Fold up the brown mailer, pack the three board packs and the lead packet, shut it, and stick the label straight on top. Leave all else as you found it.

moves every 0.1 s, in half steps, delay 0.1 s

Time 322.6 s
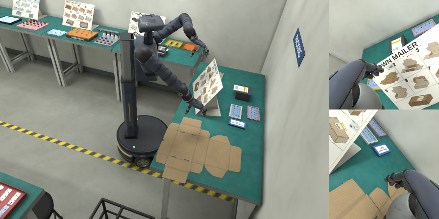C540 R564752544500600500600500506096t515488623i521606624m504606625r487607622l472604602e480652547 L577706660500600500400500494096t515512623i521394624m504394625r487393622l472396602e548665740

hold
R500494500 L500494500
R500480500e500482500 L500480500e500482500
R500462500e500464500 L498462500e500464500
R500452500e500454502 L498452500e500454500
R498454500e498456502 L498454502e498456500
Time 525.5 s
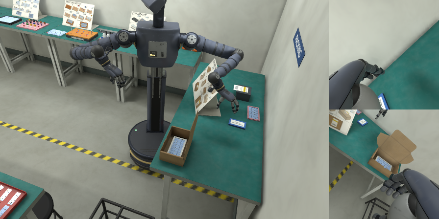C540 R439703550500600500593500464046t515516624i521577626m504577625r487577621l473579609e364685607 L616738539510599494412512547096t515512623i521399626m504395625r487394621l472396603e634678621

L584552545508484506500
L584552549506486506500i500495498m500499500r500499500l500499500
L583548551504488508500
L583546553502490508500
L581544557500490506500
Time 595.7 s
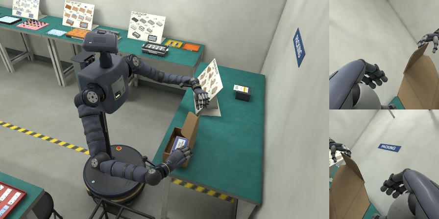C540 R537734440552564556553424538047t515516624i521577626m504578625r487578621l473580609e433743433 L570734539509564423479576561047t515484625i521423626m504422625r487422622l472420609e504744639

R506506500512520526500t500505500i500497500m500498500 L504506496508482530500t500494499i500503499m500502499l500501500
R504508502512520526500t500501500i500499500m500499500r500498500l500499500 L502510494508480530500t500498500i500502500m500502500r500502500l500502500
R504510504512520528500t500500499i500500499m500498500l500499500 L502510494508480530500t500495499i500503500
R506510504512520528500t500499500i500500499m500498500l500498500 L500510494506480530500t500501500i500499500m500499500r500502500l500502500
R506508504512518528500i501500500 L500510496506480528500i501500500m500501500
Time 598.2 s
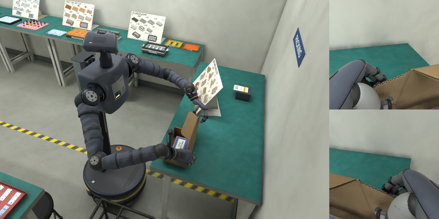C540 R545750456523577560595495470021t515528624i521564625m504565625r488566621l473568609e433735427 L567750522484576437405505530020t515471624i521436625m504434625r487436622l472433609e517734631

Rt500501500i500498500m500499500 L498500500t501484495i500509497m500504498
Rt501505498i500496499m500497499r500497500l500496500 Lt500497500i500502500m500501500r500503500l500503500
Rt499495502i500503501m500500501 Lt500493498i500503499m500503499
Rt500505499i500497499m500499500 Lt499507502i500496501m500499501
R500500500t499497502i500501501m500499501 Lt501493498i500504499m500502499
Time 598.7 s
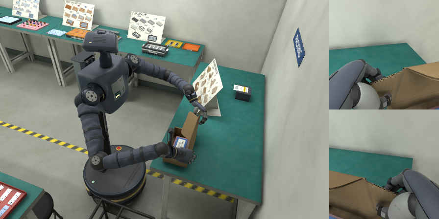C540 R546750457523577560595495470011t515535623i521560625m504563625r488561621l473563609e434735428 L567751520484576437405505530007t515462622i521442624m504438624r487439622l472436609e517735630

Rt500504499i500497499m500498499 Lt502483493i500509497m500505498
Rt502514495i499492497m500495498 Lt503476489i499513495m500507497
Rt500501500i499500500m500499500 Lt502486494i499509497m500504499r500504500l500504500
Rt500505499i500498500m500499500r500495500l499496500 Lt501493498i499508498m500501501r500505500l500505500
Rt501508497i500495499m500499500 Lt501490496i500510497m500502500
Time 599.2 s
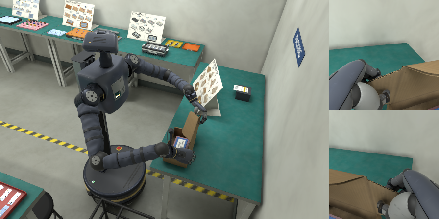C540 R546750457523577560595495470002t516541622i520556624m504559624r488561621l473563609e434735428 L567751520484576437405505530000t516456620i520444624m504442623r487440622l472438609e517735630

Rt502518492i500490496m500495498 Lt502483493i500513495m500504499r501505498
Rt503520490i499489495 Lt503482491
Rt503520490i499487494m500495498r501496499l500498500 Lt503480491i499515494m500505499l500503500
R500500500500502500500 L498500500500498500500m501505498r500503499
R498500502502516500500i500486495r500496498l500498500 L496500500500484502500t502480490i499516493m501505498
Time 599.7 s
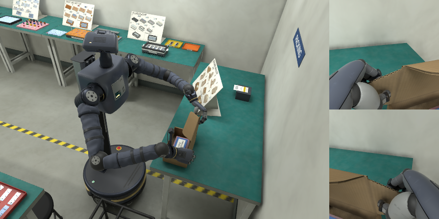C540 R546750457523577560595495470000t516543621i520556624m504557623r488556621l472558609e434735428 L567751520485576437405505530000t516456621i521444624m504443624r488443622l472443609e517735630

R496500502502530502500t502520491 L494500500500470502500t502479490i499517493m500506498l501502500
R494500502502536504500m501495499 L492500500500464502500
R494500504502538504500t503521490i499486494l501497499 L492500500500462504500
R494500504502538502500 L494500498500462504500
R494502504502538502500 L494500498500462502500e498520468
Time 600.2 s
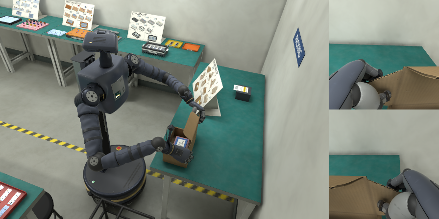C540 R545750458538576552583497444000t516543622i520555624m505556624r487556621l472556609e431739429 L566751521501576435400503501000t517457622i524446625m504444624r488443622l472444610e515741625

R494502506502540502500 L492500498500464502500
R494500506502540502500 L492500498500464502500
R494500504502538502500 L492502498500464504500
R496500504502538502500 L492502498500464504500t502477489m501506497l502502499
R494502506502540504500e528516526 L490502496502464502500
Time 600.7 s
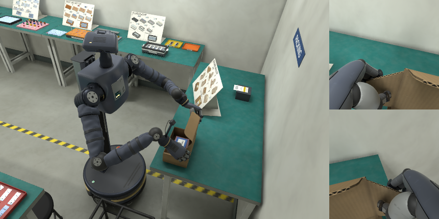C540 R544750459553576537558499419000t516542622i520554624m505556624r487556621l472556609e434745435 L565750520521576439405501468000t516458622i524447624m504444624r487441622l472445609e515746614

R494502506502540502500 L490502496502464502500
R496502506500538502500 L492502496500462502500e501508446
R496502508500538502500 L492502494500460500500r501506498l502500500e501506442
R496502508502540502500t503523489r501497499 L492502494500460500500
R496502508502540502500 L490502494500462502500
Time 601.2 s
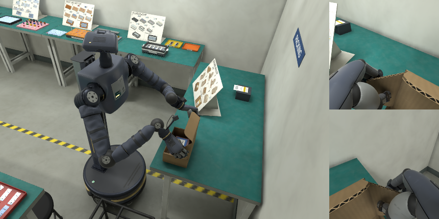C540 R543750461562576516526499403000t516542622i520554624m505555624r487556621l472556609e443750444 L563750520540576450422500438000t516458622i524448624m504443624r488440623l473446609e514749599

R496502508500540500500i500488495m500495498 L492502492500462502500
R498502506500534500500t502521491i500490496m500496498r500497499l501498499 L494500492500466500500t503479490i496512494l501499500e465528428
R500502500500508502500t501517493i500492497m500498499r500498499 L498502498500492500500t503485494i496509496m500505497r500506498e462536466
R500502492500478502500t501512496i500495498l501498500e478492472 L504502504500522500500t502490496i498506497m500503498r500504498e484520522
R502502490500464502500t501504499i500498500m500499500r500499500l500499500 L508502506500536500500t501497499i500503499m500501499r500501499l501500500
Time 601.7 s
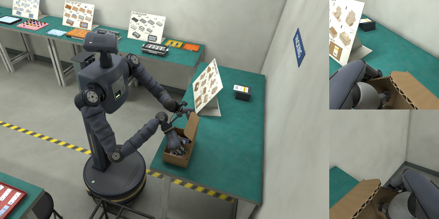C540 R543750462565576501503500400000t515541623i521553624m505555624r488557621l472557609e449751451 L561750519550577460437500422000t515458622i522447624m504443625r488440623l472445609e509753587

R502502490500462502500t500500499i500501500m500501500r500501500l500500499 L508502506500538500500t500501500i502500500m500499500r500499500l500499500
R502502490502460500500t500499500i500502500m500502500r500502500l500502500 L506502506500540500500t500502500i502499500m500498500r500498500l500497500
R504500490502460500500t500501499i500500499m500500499r500500499l501500500 L506500504500540500500t500501500m500499500r500499500l500498500
R502498490500460500500t500500499i500501500m500501500r500501500l500501500 L508498506500538500500t500502500i501499499m500499500r501499500l500498500e507488560
R500496488500462500500t500496500i500505500m500504500r500504500l500503500 L508496508500538500500t500505500i501495500m500496500r501496500l501496500
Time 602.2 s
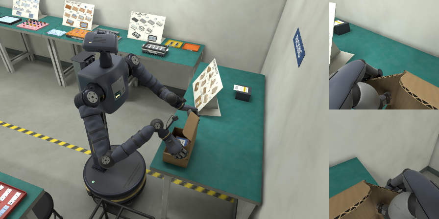C540 R543750460558577526540500409002t515539623i521555624m505557624r488558621l472559610e437747438 L563751520532577444413500451003t515460623i524445625m504440625r488437623l472443609e510753605

R498496488500462500500t500489501i500510501m500509501r500508500l500509500 L508494512500540500500t500510501i500489500m500491500r500494499l501490500
R496494486500462500500t500491502i500506501m500505501r500505500l501508500 L506494516498540500500t500507501i498493501m500495500r499498499l500491500
R488492478500462500500t500489501i500510501m500509501r500509500l501509500e460464458 L504492526498538500500t500511502i497490501m500493501r499495499l500490500
R478490470500462500500t500495500i500505500m500504500r500504500l501504500 L502490538500538500500t500507501i497495501m500497501r500497499l500493500
R472486464500462500500t500491500i500510500m500509500r500509500l500508500 L502488544500538500500t500510500i498491500m500493500r500493499l501491500
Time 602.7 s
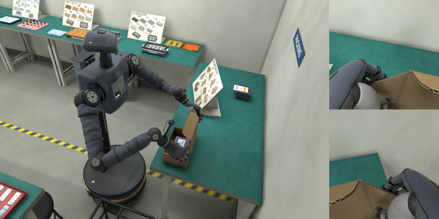C540 R541749456545577545570500429025t515527624i521567625m505567625r488568621l473570610e427739428 L564749525509577436401500486026t515473624i523433625m504431625r487431622l472431609e510748623

R472482462500462498500t500497500i500503500m499503500r500502500l500503500 L502484546500538500500t500503500i499498500m500499500r500499500l500497500
R476480462502462500500t500491500i500508500m499508500r500508500l500508499 L504478546500538500500t500508500i500492500m500493500r500493500l500492500
R486480462502462500500t500496500i500503500m500504500r500503500l500504499 L512478538498538502500t500504500i500497500m500497500r500497500l500497500
R528488466506462498500t500493500i500506500m500506500r500506500l500506500 L544488508494536502500t500507500i500494500m500494500r500494500l500494500
R570502477510464496500t500496500 L570502477490536504500t500503500i500498500m500497500r500498500l500498500
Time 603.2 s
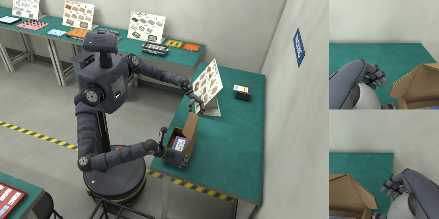C540 R535745447529577557589500455043t515518624i521576625m504576625r487576621l473578609e422731422 L564745535488577437402500518042t515482624i521424626m504424625r488424622l472422609e510739637

R582514497512466496500t500496500i500504500m500504500r500504500l500503500 L568514453488534506500t500504500i500496500m500496500r500496500l500496500
R568518513512468496500m500502500 L549518448488530506500
R536510514508482496500 L518510466492518502500
hold
hold
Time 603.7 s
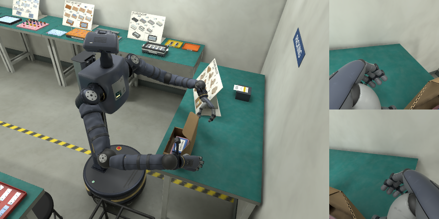C540 R551747447513569571598500482052t515513624i521580625m504580625r487581621l472582609e443732430 L577747526468569436411500545052t515487624i521420625m504420625r487419621l472417609e518738624

R498500500498500500500 L498500500500500500500
R502502500
hold
hold
hold
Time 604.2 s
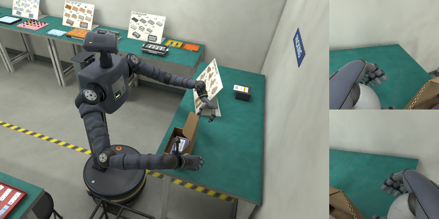C540 R551747447513570570598500482052t515513624i521580625m504580625r487581621l472582609e443731430 L577747526468569436411500545052t515487624i521420625m504420625r487419621l472417609e518738624

L496498500
R498500500
hold
hold
hold
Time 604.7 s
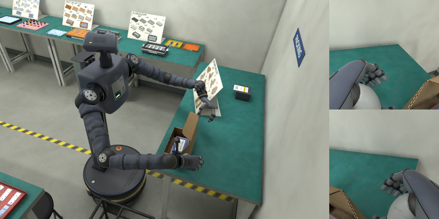C540 R550746447513570570598500482052t515513624i521580625m504580625r487581621l472582609e443732430 L576746526468569436411500545052t515487624i521420625m504420625r487419621l472417609e517738624

R484504534508490498500 L466504484494512504500
R471506564514478496500 L438506465488524506500
R479504566508472492500 L442502455488528498500
R495496554498472484500t501500501 L460496458492526486500
R502494544490476478500 L472494464492524476500
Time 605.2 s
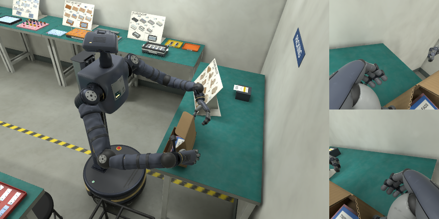C540 R546746460504566575600494500052t513514624i521580625m504580625r487581621l472583609e443736432 L565747518458566438421506560052t513486624i521420625m504420625r487419621l472417609e516741620

R500492542486480472500 L476492470492522470500
R496492542486482470500 L472490472492518468500t505499501
R496492542488484472500t509503501 L470490472492516470500t508497501
R498496526492490482500t510504500 L480496482494510480500t509496501
Rt507502500 Lt502499500
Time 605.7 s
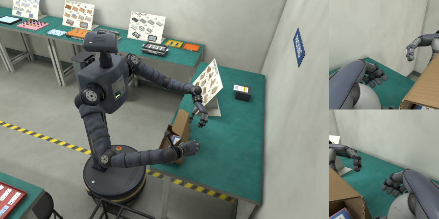C540 R545745468509573568594472518051t515514625i521580625m504580625r487581621l472583609e443739435 L560745511465573441436528572052t516487625i521420625m504420625r487419621l472417609e516744617

Lt499500500
hold
R498498502t502499500
Rt501498500 Lt499500500
hold
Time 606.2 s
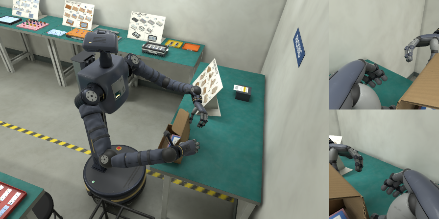C540 R545744468509573568594472518050t517515624i521580625m504580625r487581621l472583609e443739435 L560745511466572440436529571052t515486625i521420625m504420625r487419621l472417609e516744618

Rt500498500 L502500502
hold
Rt499497500
Rt499497500 L500500500
Rt499497500
R498500494496506496500t499498500 L502500508502492496500
R498500482490518490500t499498500 L508498524502482486500
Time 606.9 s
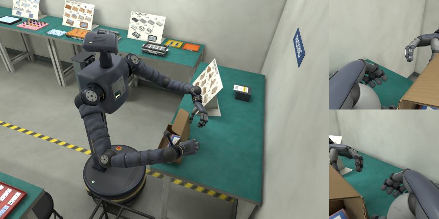C540 R545745468510573568594471517052t516513624i521580625m504580625r487581621l472583609e443739435 L560745512466573440436529571052t515486625i521420625m504420625r487419621l472417609e516744618

R496498472484526484500t499498500i500501500m500501500r500501500l500501500 L512498538504474478500t500501500i500499500m500499500l500499500
R494494470482528482500t499500500 L512496540504470476500
R494496472482528484500 L512496536504470476500
R494498474482530484500 L510498534504472476500
R490500480484528484500i500501500r500501500l500501500 L506500532504472476500t500501500i500499500r500499500
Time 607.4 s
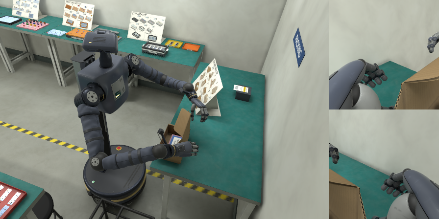C540 R545744459538579548591458498054t515512624i521581625m504581625r487582621l472583609e430741430 L565744522501579439426542553053t515487625i521419625m504419625r487419621l472416609e509746630

R486498488484528484500 L500498528504470478500
R484498492482528484500 L496498526504470478500
R484498494482528484500 L494500526504472476500
R484500494482528484500t500499500m500501500 L496500526504472476500t500501500m500499500r500499500l500499500
R486500494482528484500e480548538 L496500526504470476500
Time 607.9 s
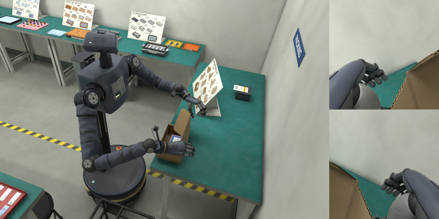C540 R542744456560577523580443483055t515512624i521582625m504581625r487582621l472584609e420749434 L565744530534577446425557534054t515488625i521418625m504419625r487418621l472416609e498756630

R484500492482528484500i500501500m500501500r500501500l500501500e482552548 L494500524504470476500i500499500m500499500r500499500
R480500492482528484500 L488502520506470476500
R476502494482528484500t500499500m500501500 L484502520506470478500t500501500m500499500r500499500l501499500
R474504496482530486500 L480502520504470478500
R472504498482530486500i500501500m500501500r500501500 L480504520504470476500t500501500i500499500
